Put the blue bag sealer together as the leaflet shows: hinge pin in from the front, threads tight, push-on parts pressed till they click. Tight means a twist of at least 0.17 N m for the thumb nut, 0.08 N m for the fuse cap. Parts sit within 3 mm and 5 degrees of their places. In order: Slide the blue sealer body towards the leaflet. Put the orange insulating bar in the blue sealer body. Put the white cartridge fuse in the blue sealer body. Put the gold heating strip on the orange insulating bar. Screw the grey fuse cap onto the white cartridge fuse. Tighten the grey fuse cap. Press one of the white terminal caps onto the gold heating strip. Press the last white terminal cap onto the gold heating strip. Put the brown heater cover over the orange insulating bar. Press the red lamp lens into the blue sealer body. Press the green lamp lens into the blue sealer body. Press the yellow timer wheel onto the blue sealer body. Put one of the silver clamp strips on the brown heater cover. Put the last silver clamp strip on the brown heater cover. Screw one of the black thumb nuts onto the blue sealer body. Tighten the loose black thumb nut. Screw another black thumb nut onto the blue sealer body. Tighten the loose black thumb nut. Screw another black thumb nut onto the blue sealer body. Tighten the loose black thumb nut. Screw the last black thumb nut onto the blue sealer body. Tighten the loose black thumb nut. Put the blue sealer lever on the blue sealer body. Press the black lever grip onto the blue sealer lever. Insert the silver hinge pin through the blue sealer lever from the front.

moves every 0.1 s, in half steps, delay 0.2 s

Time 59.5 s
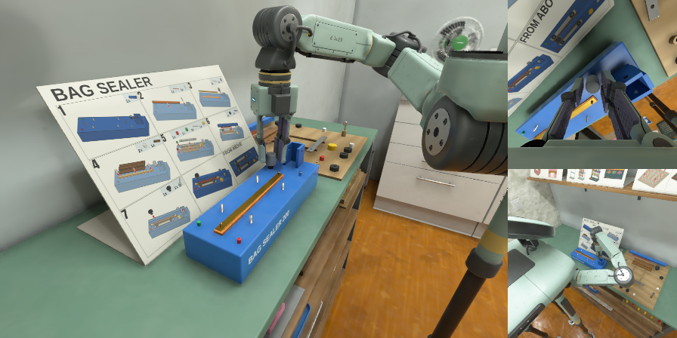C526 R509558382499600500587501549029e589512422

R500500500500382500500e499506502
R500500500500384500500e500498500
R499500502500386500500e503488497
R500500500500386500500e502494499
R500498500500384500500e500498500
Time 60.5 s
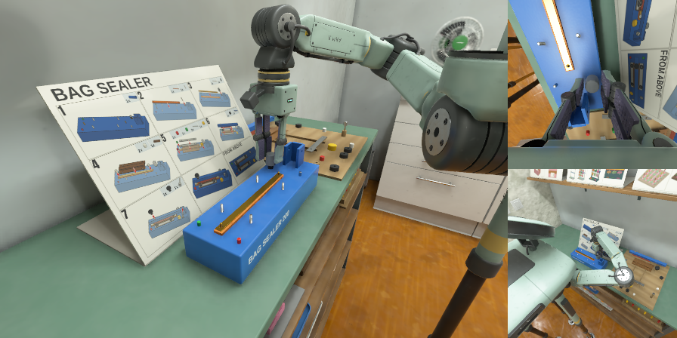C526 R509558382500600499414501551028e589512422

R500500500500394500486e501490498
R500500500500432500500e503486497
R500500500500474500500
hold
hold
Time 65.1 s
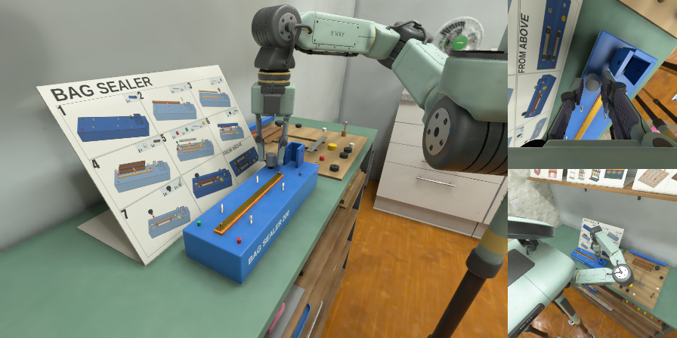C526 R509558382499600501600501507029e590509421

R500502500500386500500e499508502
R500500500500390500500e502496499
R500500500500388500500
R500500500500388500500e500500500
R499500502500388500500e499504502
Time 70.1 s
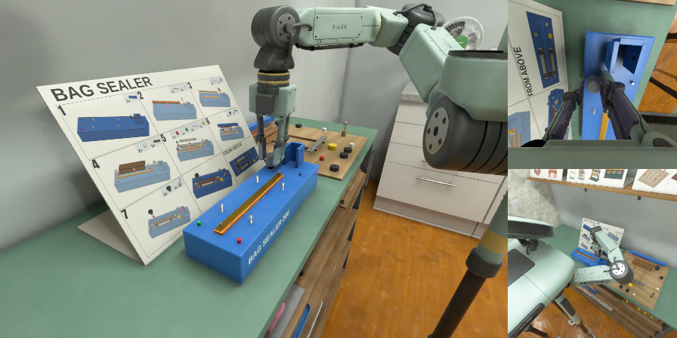C526 R509558382500600501589501454030e592497417

R501478498
R507460510
R518442532
R535446560498500499495
R557468595e571526491
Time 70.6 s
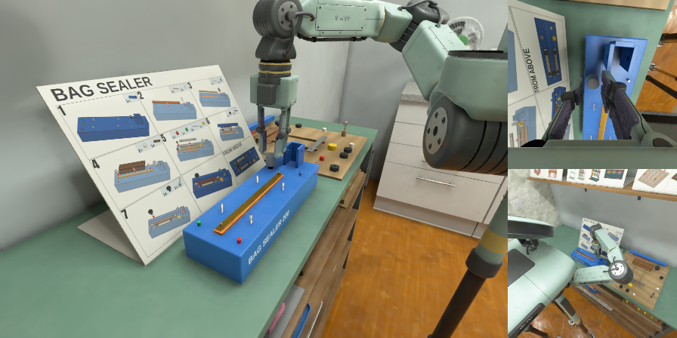C526 R510551383499600501589501454030e595495416

R566494608
R566504614
R566506614
R566510612
R565514611e550510477
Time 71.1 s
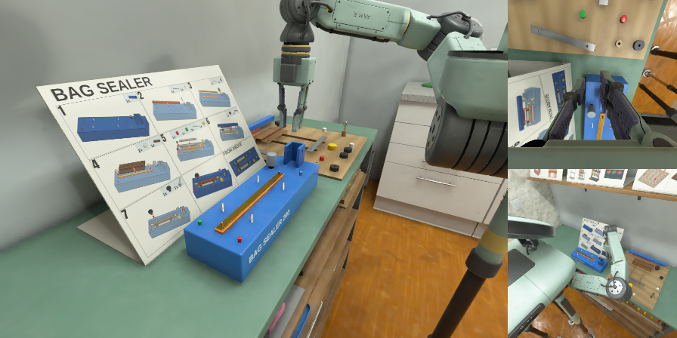C526 R526547411499600500588501453025e615503412

R564516613e542498474
R563518615
R564520613
R565520616
R566520614
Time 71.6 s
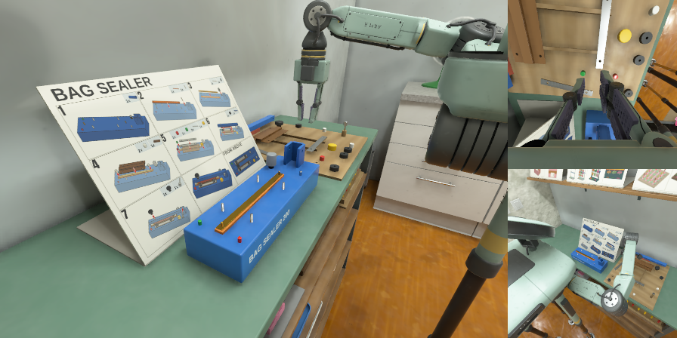C526 R542551440499600500589501454025e625507408

R564518613
R562520613501500498500
R562520613
R563520615
R555528600
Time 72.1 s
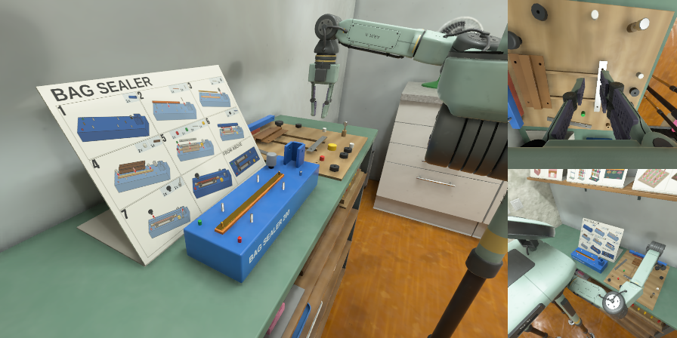C526 R559556470500600499588500453025e624511410

R543544578
R527550551
R511546522
R503530505
R500516500
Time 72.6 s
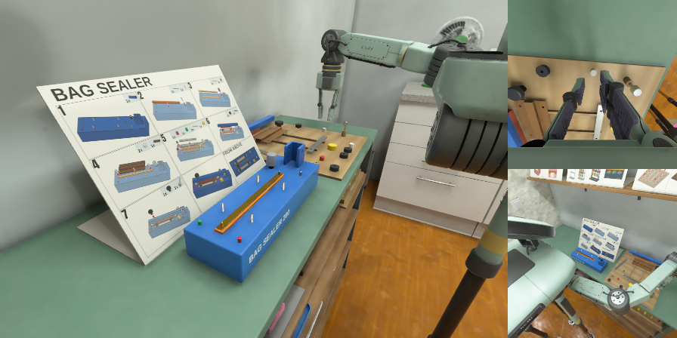C526 R568565487500600499589500453025e619517414

hold
hold
hold
hold
R502516501
R504530499
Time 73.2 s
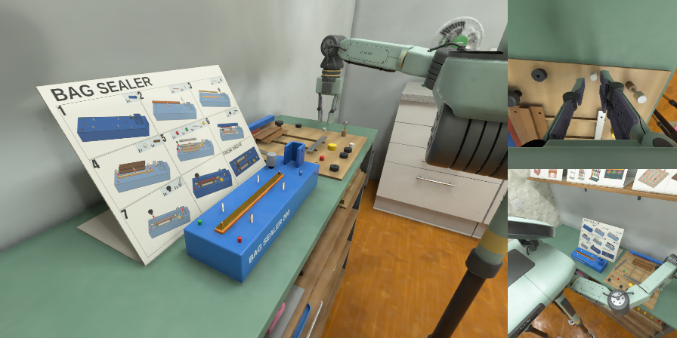C526 R568567487500600500588500453025e620518414

R504538499
R500534500
R498524499
hold
hold
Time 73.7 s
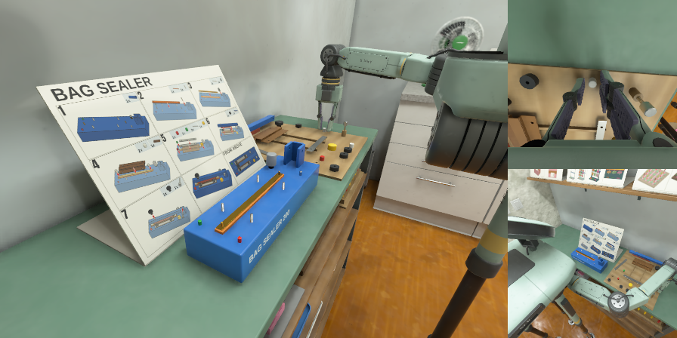C526 R569575487500600500588500453025e621521414

R500498500500498500475
hold
hold
hold
hold
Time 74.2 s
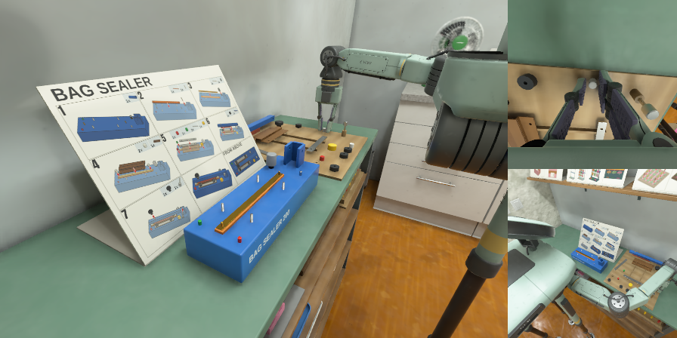C526 R569575487500600500589500454014e621521414

hold
hold
hold
hold
hold
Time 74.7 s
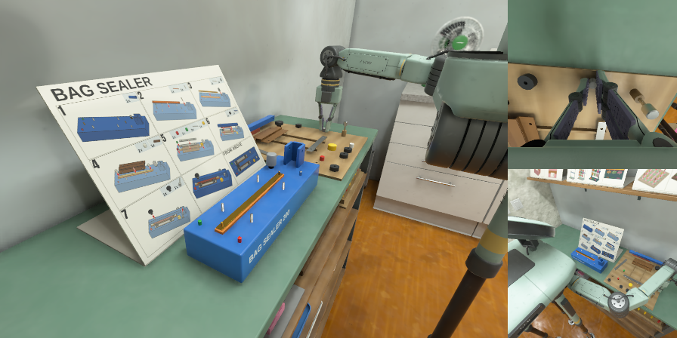C526 R569575487500600500589500454011e621521414

R500486500
R501466498
R494436490
R488418476
R471420448500498500500e510466488
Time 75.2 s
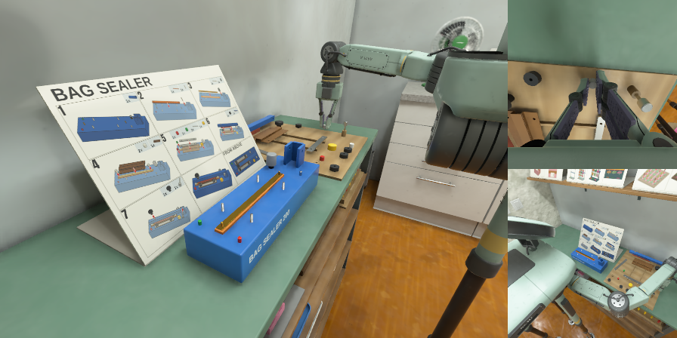C526 R568568486500600500589500454011e621518413

R454442419498496499500
R443462399498494499500
R437472389498494501500
R438476387498494501500
R436478387498494501500
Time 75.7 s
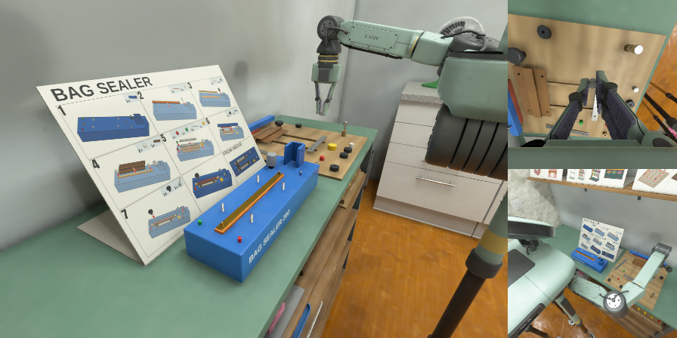C526 R557553465500600501590500457011e625510409

R434478386498494499500
R434478386498494501500
R435480382498494501500e482482505
R439484383496494501500e479484509
R441490382496494501500e473480509
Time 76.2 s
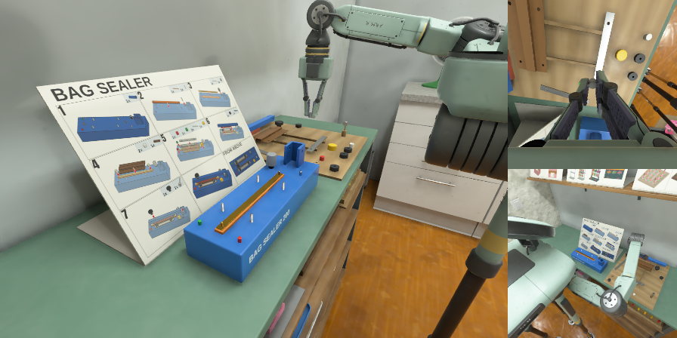C526 R540548435500600501593500462011e624505408

R444494381498494501500e469476508
R448496382498494499500e462474510
R447498375498494501500e453474514
R449500378498496501500
R449500378498494501500e429486524
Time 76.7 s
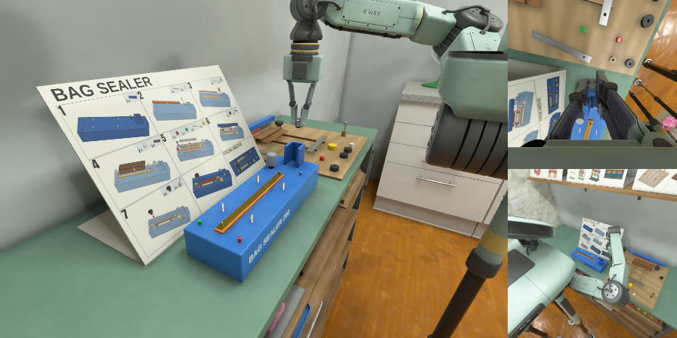C526 R526546404500600501595500467011e615497410

R449500378498494499500e412498532
R450504382496494501500e402508533
R462524406e413520530
R473544434498496501500e433524523
R484548467
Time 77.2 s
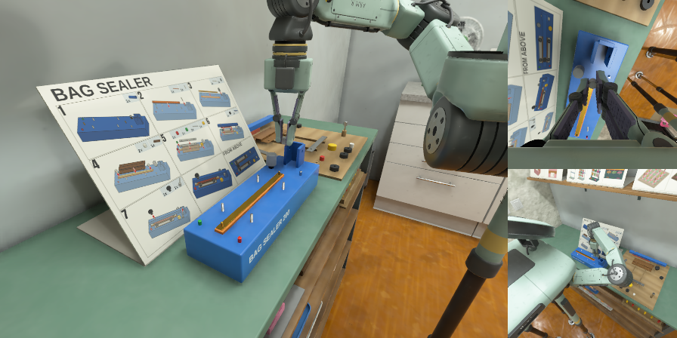C526 R514547374500600500596500472011e593496417

R493538488
R501520498
R500508500
hold
hold
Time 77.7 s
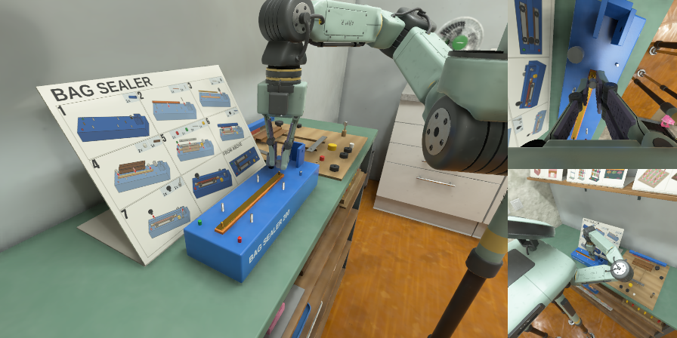C526 R512556370500600500596500473011e589499418

hold
R501508502
R501516502
R501518502
R501514502
hold
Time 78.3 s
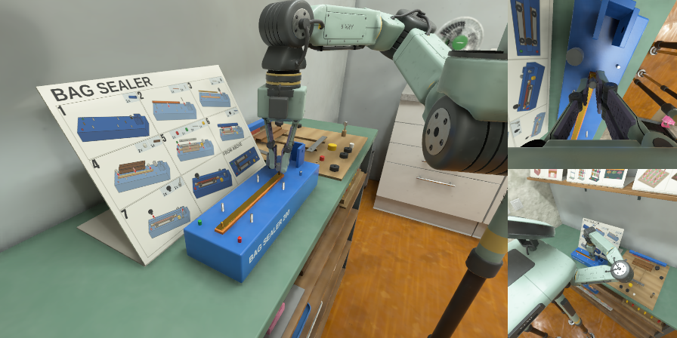C526 R513558370500600500596500473011e589500419

hold
hold
R500508500
R500514500
R498518499
R500518500
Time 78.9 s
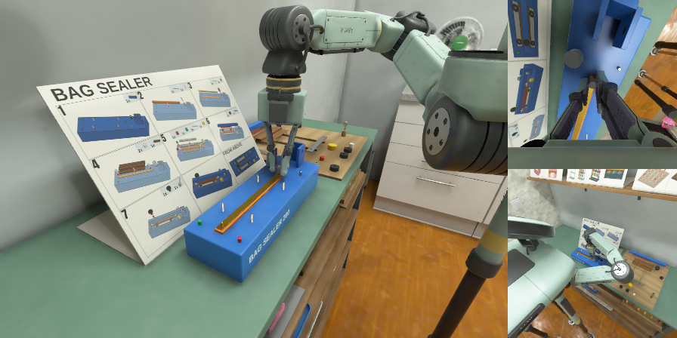C526 R513560370500600499596500473011e589501419

hold
hold
R500512500
R500506500
R500500500
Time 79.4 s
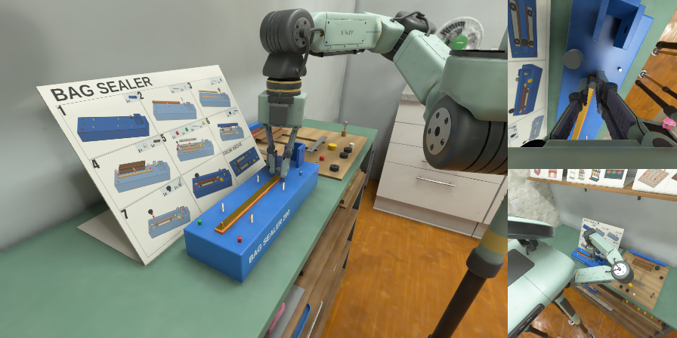C526 R513560370499600500596500473011e589501419

R500496500
R500494500
hold
hold
R500496500
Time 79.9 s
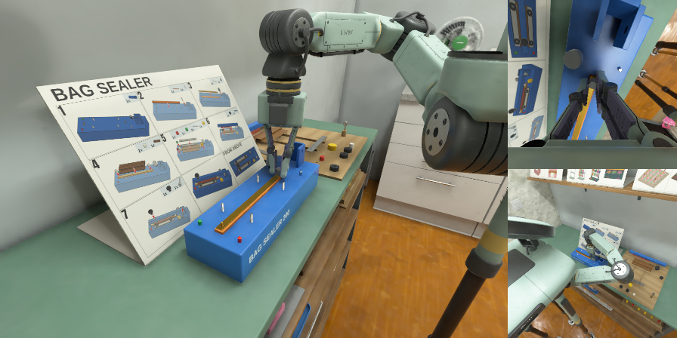C526 R513560370500600499596500473011e589501419

R500498500500500500511
R500500500
hold
hold
R500498500
R500486500
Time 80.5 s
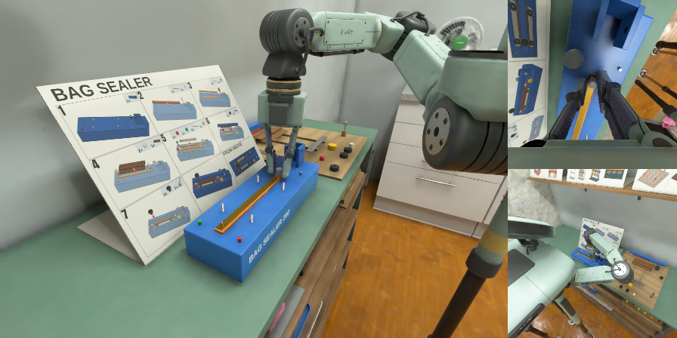C526 R513560370500600499596500473022e589501419

R501470502
R511446513e517490492
R522432531500500500503e536496491
R544448560
R561476586
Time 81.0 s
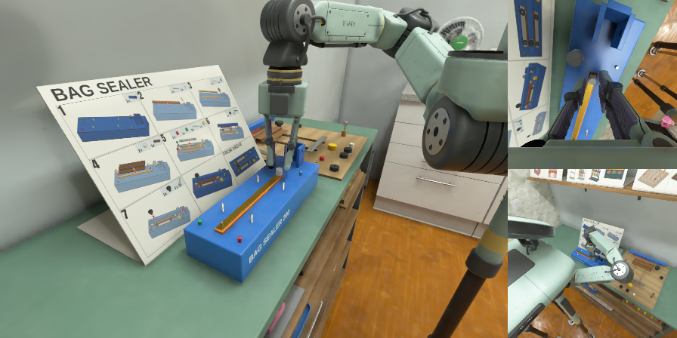C526 R514552372500600500596500473022e594499418

R572494599e606536478
R575500602e606516461
R576504600e601504451
R580508599e595498443
R583512596e583512448
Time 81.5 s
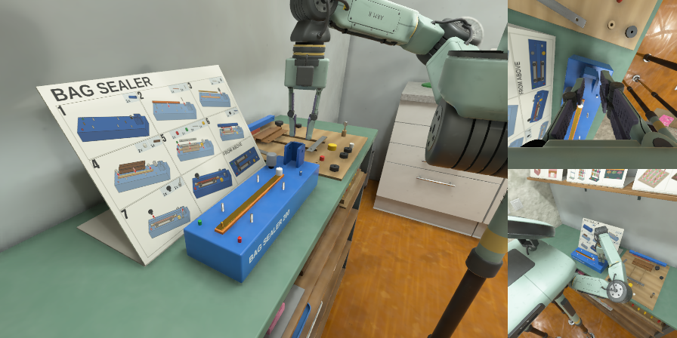C526 R531547396499600499596500473025e621505410

R588516593e576502442
R587522589e567506446
R592524588e560512450
R591526583e549502451
R594526586e541502455
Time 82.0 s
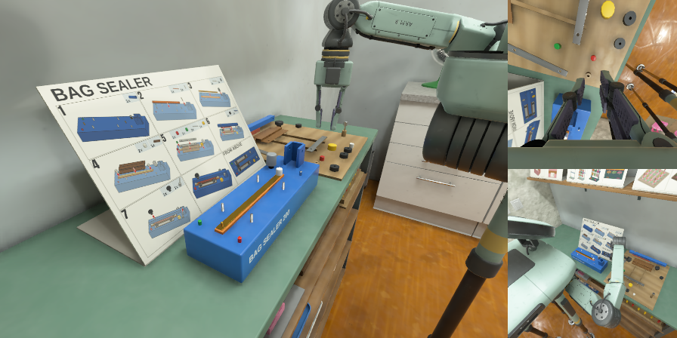C526 R553551420499600499596500473025e640508396

R593526584
R588528580502500499500
R571540565
R546550544
R523550523
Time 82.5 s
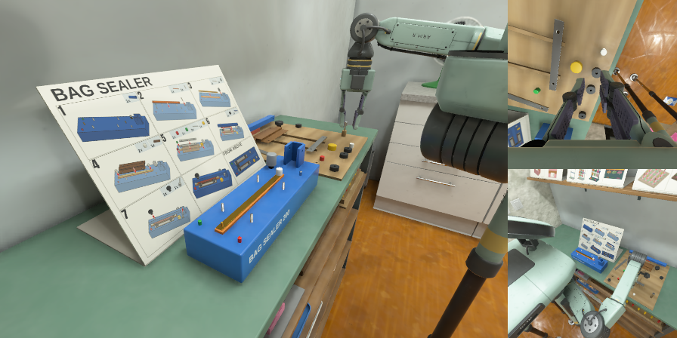C526 R576558442499600499596500473025e648512389

R506540508
R498520499
hold
R500500500
hold
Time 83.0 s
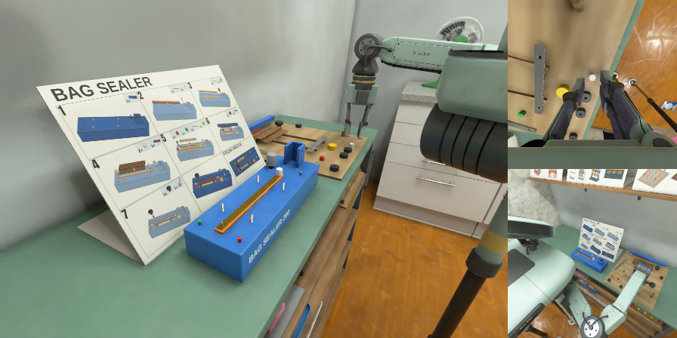C526 R580567446500600500596500473025e650516389

hold
R500516500
R500532500
R500538500500502500500
R498534499
R498522499
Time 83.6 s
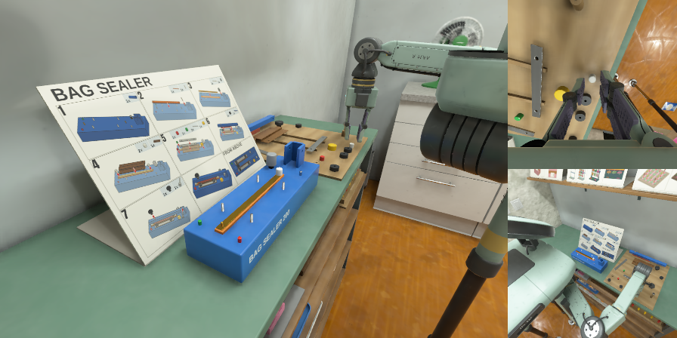C526 R581571446500600500596500473025e650519389

hold
hold
R500500500500500500475
hold
hold
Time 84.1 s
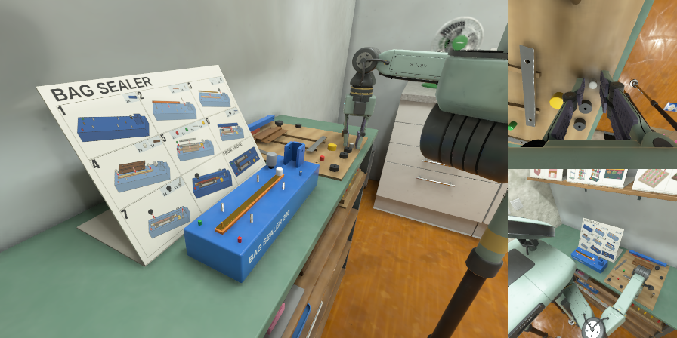C526 R580575446500600500596500472025e650520389

hold
hold
hold
hold
hold
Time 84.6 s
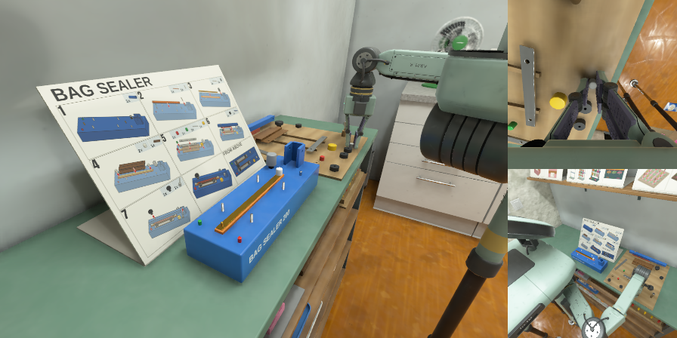C526 R580575446500600500596500472011e650520389

hold
hold
R500484500
R501466498
R496440493500498500500
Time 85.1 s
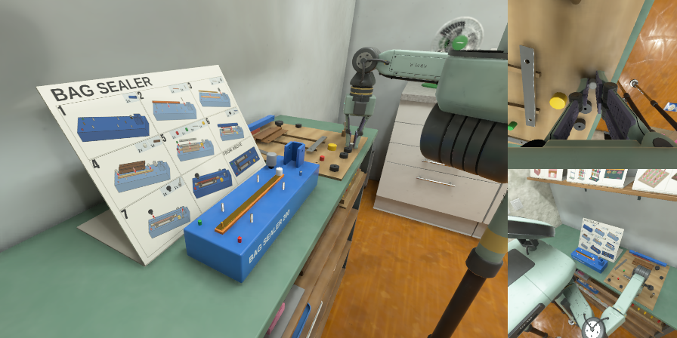C526 R580575446500600500596500472011e650519389

R488422482
R471422455500494500500
R454434427500492500500
R442454409498490499500e494476498
R436468401498488499500
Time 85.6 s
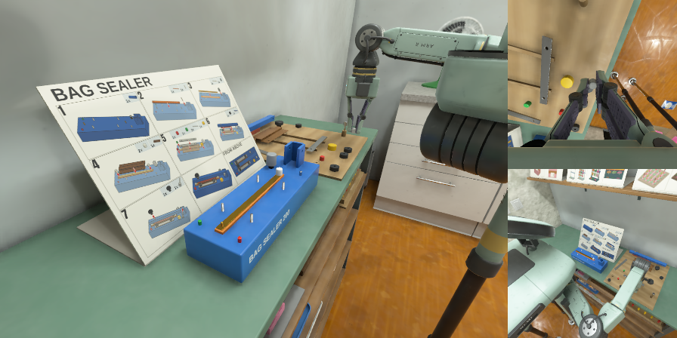C526 R576558439500600501597500475011e649510387

R429474395498488499500
R429474395498488501500
R429478395498488501500
R427480397498488501500
R425484398498488501500
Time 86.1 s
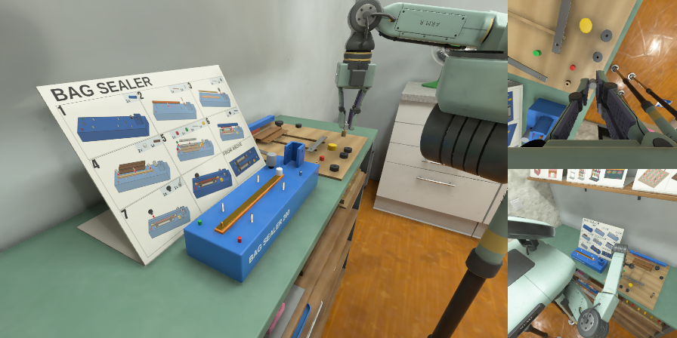C526 R559549413500600501599500485011e644502389

R420488399498488501500e433476554
R420494401498488501500e415488568
R415498402498488501500e396492577
R415498404498488501500e377498578
R411500403498488501500e354506578
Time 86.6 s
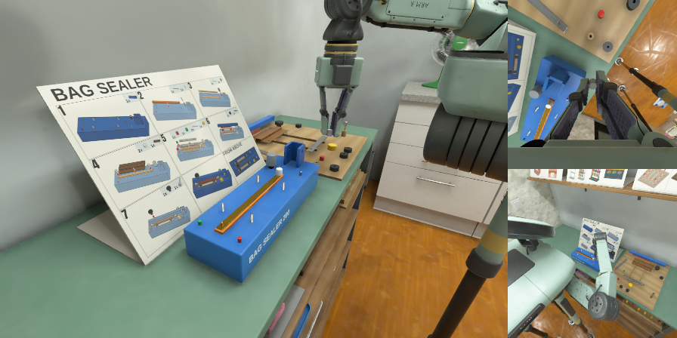C526 R539546386501600501600499496011e624494403

R412502405498488501500e341510564
R412500405498488501500e331508548
R414500406498488501500e333500524
R412500405498488501500e328508508
R411502403499488502500e333502489
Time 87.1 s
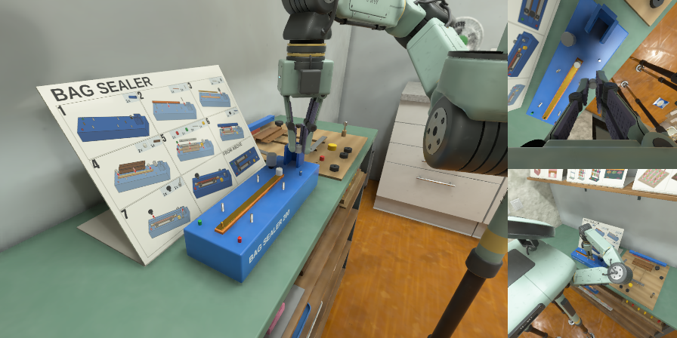C526 R517545361501600501600499507011e583494417

R414502407499488502500e341510474
R413500403498488501500e347508460
R417506410498488501500e375498451
R435526428499490502500e407498455
R457546453
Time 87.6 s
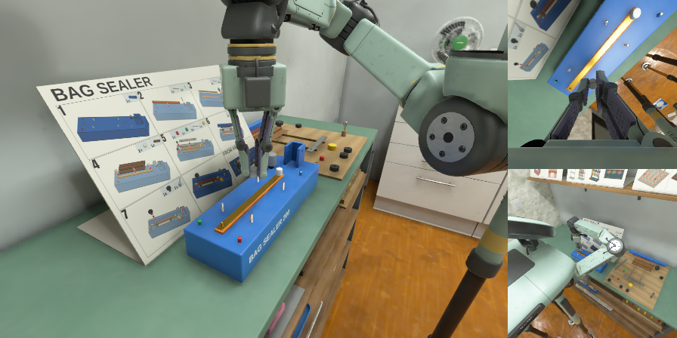C526 R494546336501600500598499518011e542494409

R479548480499498504500
R491538493
R498522499
hold
hold
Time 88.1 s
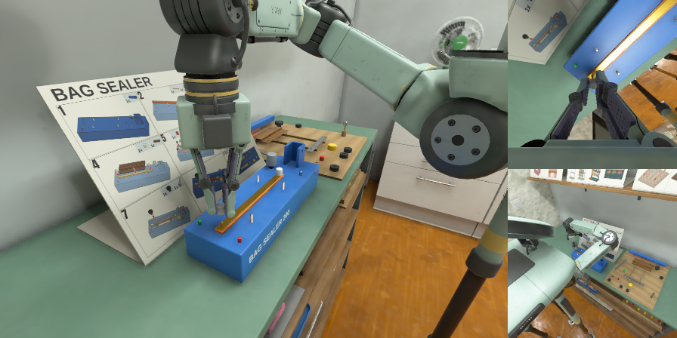C526 R487555328500600500598500522011e533497405

hold
hold
R500508500
R500516500499500498500
R500520500
R500516500
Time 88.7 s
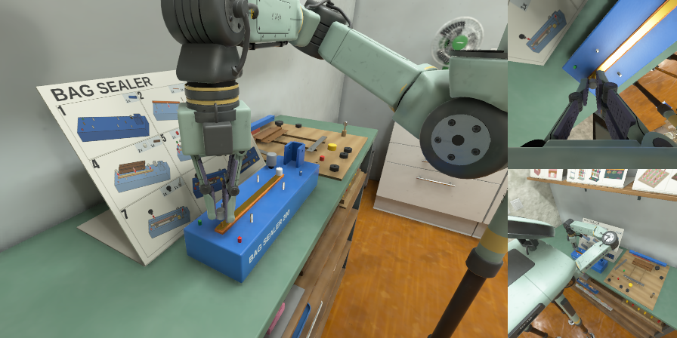C526 R487557328500600500598500522011e533497405

hold
hold
hold
R500508500
R500514500
R500518500
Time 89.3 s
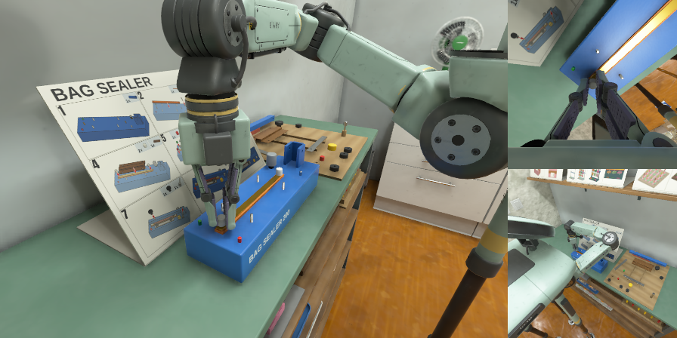C526 R487559328501600499598499522011e533498405

R500518500
R500520500
hold
R500514500
R500508500
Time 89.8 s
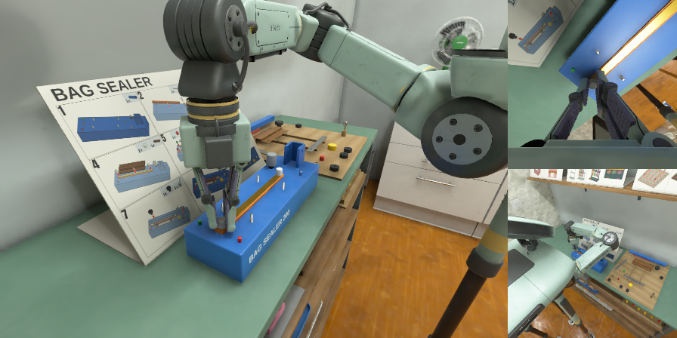C526 R487560328500600499598500522011e533499406

R500502500
R500496500
R500494500
hold
hold
R500498500
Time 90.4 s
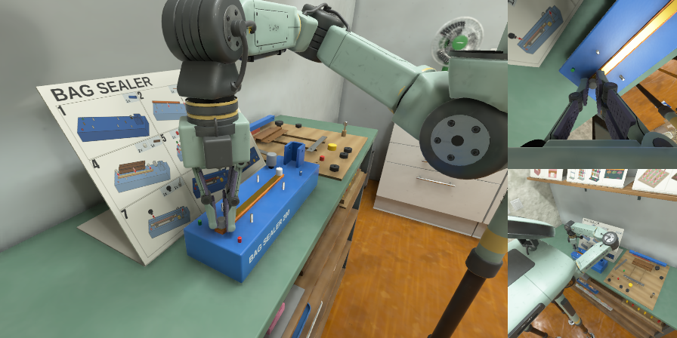C526 R487560328501600499598499522011e533499406

R500500500500500500511
hold
hold
hold
R500498500
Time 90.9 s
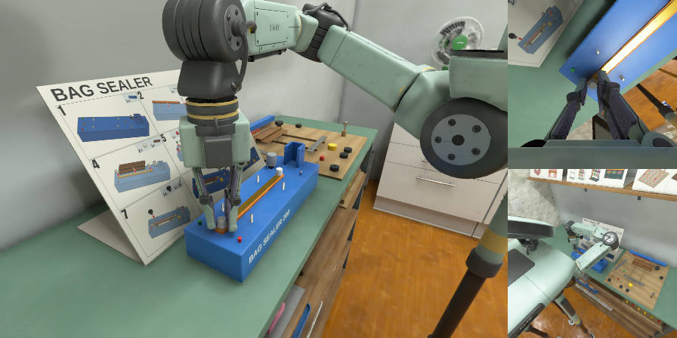C526 R486560328501600499598499522022e533498406

R500486500
R501468502
R505444520502492501500e517490505
R511430543502480501512
R522448577500464500500
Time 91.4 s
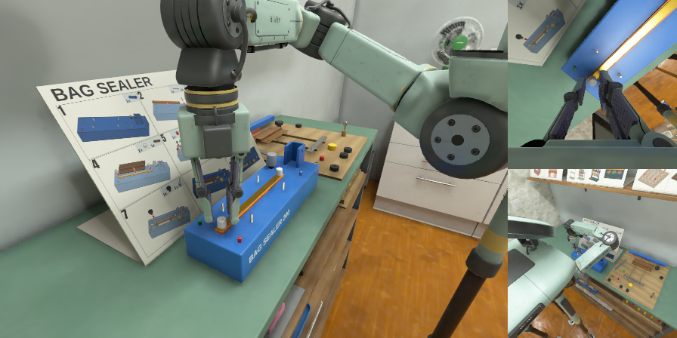C526 R487554329501600500597500524022e535497406

R531478606501450498500
R534496626501440498500
R535500628500440500500e610532545
R537502629500440500500e621506529
R539500627502438499500e619498519
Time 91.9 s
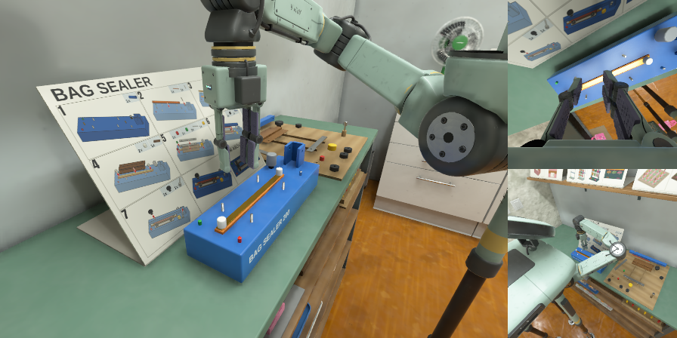C526 R494547356500600499578500563034e557505418

R537502627502438499500e611500510
R535502628502440501500e603500502
R536500631502440501500e597494494
R537502629501440498500e583498492
R536502626502440499500e569498490
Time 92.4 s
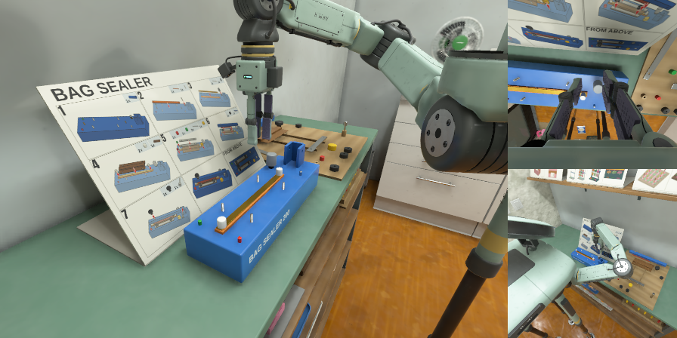C526 R503547389500600500534500594034e586505421

R533504628502440501500e556508493
R530506631502438501500e546500490
R524512631502438501500e528508495
R518516628502440501500e511500497
R515520627502440501500e500500500
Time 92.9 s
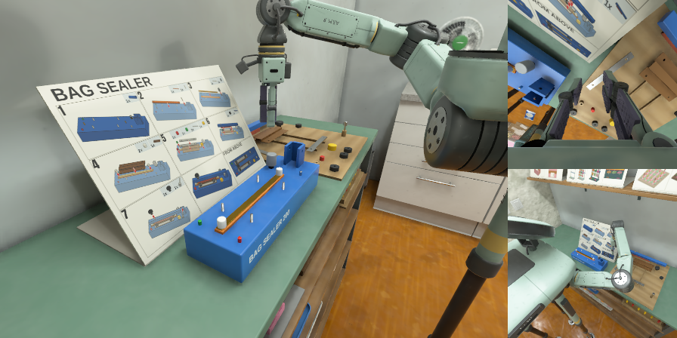C526 R511548423500600500479500598034e599506419

R512522630502440501500e488514507
R508524629502440501500
R506526628502440499500
R506528622502442499500
R502540596502454501500
